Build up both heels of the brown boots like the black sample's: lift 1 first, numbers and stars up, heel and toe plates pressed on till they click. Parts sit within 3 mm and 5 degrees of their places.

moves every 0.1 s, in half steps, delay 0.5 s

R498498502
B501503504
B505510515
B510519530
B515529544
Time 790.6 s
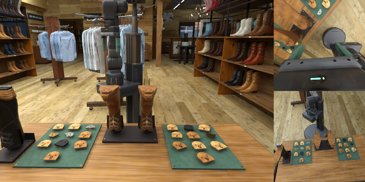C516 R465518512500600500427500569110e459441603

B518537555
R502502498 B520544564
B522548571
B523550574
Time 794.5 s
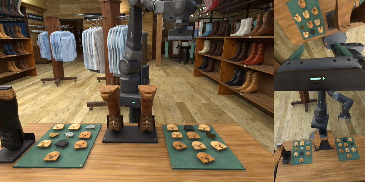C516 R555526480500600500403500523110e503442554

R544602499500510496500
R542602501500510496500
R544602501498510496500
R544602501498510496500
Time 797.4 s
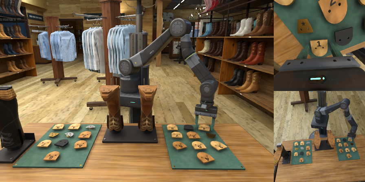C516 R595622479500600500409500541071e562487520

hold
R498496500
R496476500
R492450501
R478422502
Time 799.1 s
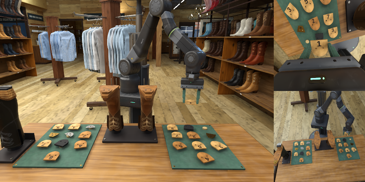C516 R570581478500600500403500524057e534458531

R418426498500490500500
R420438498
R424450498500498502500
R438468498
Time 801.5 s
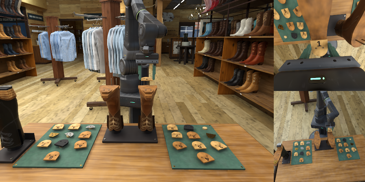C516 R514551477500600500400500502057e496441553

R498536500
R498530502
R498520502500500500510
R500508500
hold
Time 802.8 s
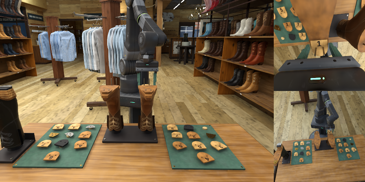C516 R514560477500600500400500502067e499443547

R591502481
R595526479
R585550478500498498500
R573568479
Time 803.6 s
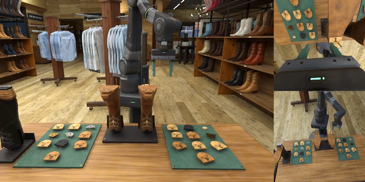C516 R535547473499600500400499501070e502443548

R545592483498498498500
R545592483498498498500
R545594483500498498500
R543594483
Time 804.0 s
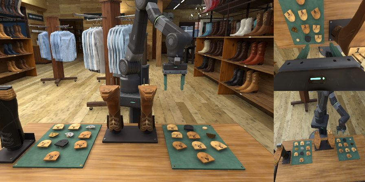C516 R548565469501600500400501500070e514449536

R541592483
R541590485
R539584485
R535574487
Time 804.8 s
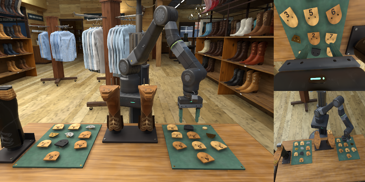C516 R568605461502600501400502498070e540472513

hold
hold
hold
hold
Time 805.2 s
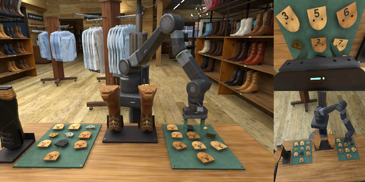C516 R573617458502600501400502498070e547482507

R500496502
R498496502
hold
R498498502
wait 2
R500512502500500502500
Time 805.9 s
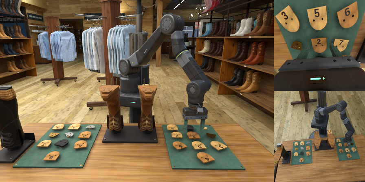C516 R573617459502600500400502498070e548483507

R500524502498500504500
R500526502
R500518500
R498510500500500500500
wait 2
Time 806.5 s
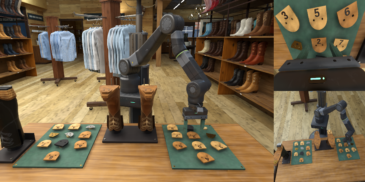C516 R573617459502600500400502498070e548483507

R500498502500500500475
hold
hold
hold
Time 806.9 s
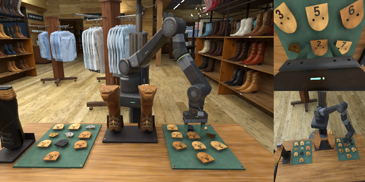C516 R573622459500600500400500498070e550487506

hold
hold
R498494500
R498476500
R494454502
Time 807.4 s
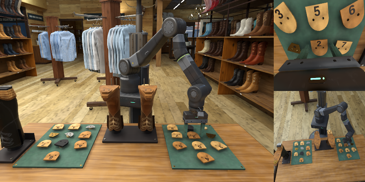C516 R574622459500600500400500498070e550487506

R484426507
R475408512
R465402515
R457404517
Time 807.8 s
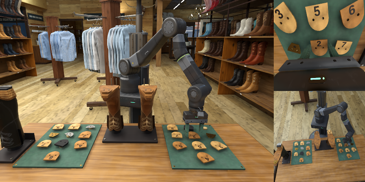C516 R573622459500600500400500498057e550487506

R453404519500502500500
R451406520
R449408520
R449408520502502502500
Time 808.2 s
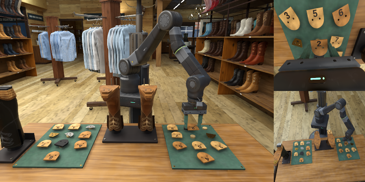C516 R571608460500600500400500498057e544476511

R447408520
R445408520500502500500
R445410520500502500500
R443412522
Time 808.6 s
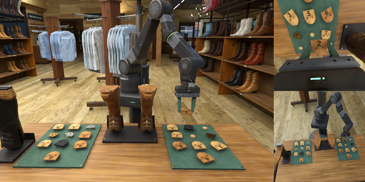C516 R561587463501600499400501499057e532462521

R439416522500502502500
R431422521
R420438524500502500500
R412458524
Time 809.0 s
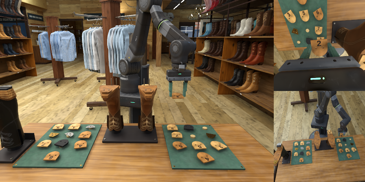C516 R550568467500600500400500500057e518451532

R411482522
R419502518
R439510512
R459508509
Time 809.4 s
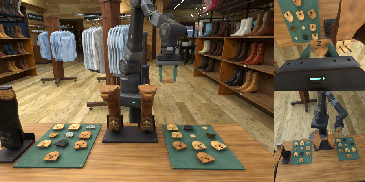C516 R537550472500600499400500501057e505444545

R478504506
hold
hold
hold
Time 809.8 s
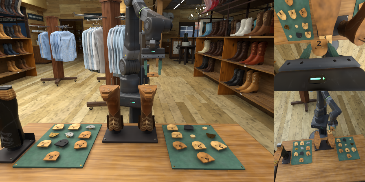C516 R519545477501600500400501502057e496441554

hold
hold
R498500500
hold
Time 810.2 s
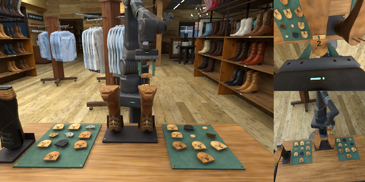C516 R514546478500600500400500502057e495441555

R500500500
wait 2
R498506502492502501500
R498514502484502501500
R500518502486500501500
R500518500
R498512500
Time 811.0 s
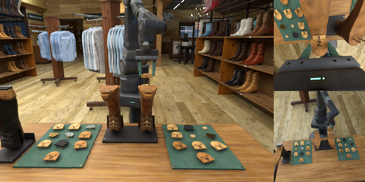C516 R514546477500600500400500502057e495441555

hold
R498500502
hold
R500502500
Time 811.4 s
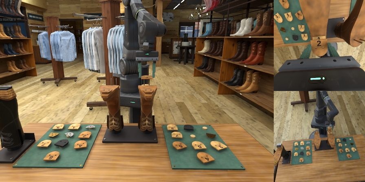C516 R514549478499600492400500502057e494440557

R500520500
R498538500
R498540500
R498530500500500500510
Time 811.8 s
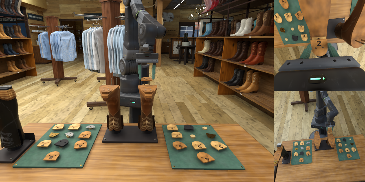C516 R514551478499600492400500502057e494441557

R498518502
hold
hold
R500494500
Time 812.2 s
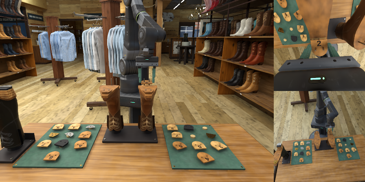C516 R514556478499600492400500502057e496441554

R500474500
R500450500
R506432502
R520426503500500500503
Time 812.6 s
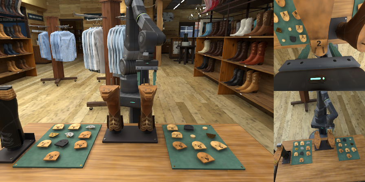C516 R514560478499600492400499502067e497442551

R550446502
R578476502502502500500
R592514503
R590540503504502500500
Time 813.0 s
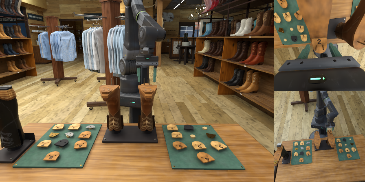C516 R514552478499600492400500502067e496441554

R573568505506502500500
R552588504506502498500
R534600506504502498500
R524602504502502498500
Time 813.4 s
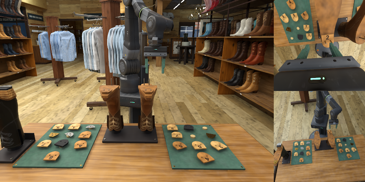C516 R526543478499600492400499503070e495440558

R521604507504502498500
R516604505
R514604505502502498500
R514602505502502498500
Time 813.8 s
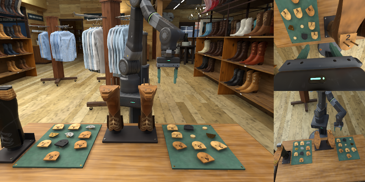C516 R541559479499600496400499505070e506443548

R514602505
R512602505
R510596505500500500500
R510584503
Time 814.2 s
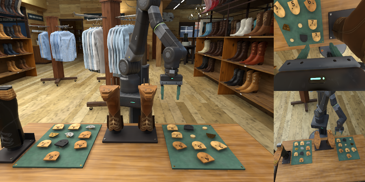C516 R545582479499600498400500506070e519450535

R508564503
R504544504
R502520502
R500506502
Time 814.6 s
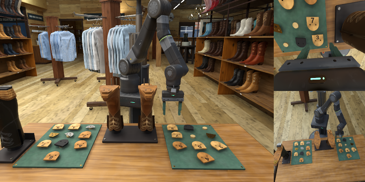C516 R549604480500600499400500507070e532461522

hold
hold
R498510500
R498524500
